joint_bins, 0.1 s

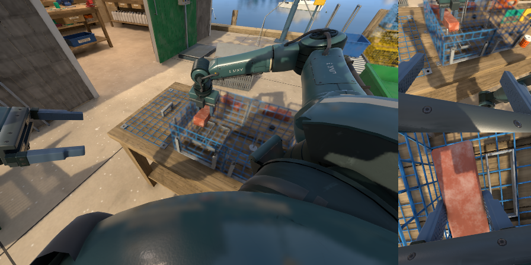R joints 105 63 -117 105 -101 79 106, 461 -374 167, 10 -22 -97, -90 -44 0, 50. L joints 48 31 -29 106 -76 82 -40, 425 39 339, -11 -89 -44, -99 13 -2, 110. Torso joints 381. Base. Head -38 48. Camera 92 -49 568, 53 -41 -74, -62 -79 0

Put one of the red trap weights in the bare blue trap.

120 124 124 124 123 120 134 93 128 128 128 128 128 128 128 255 129 128 128 128 128 128
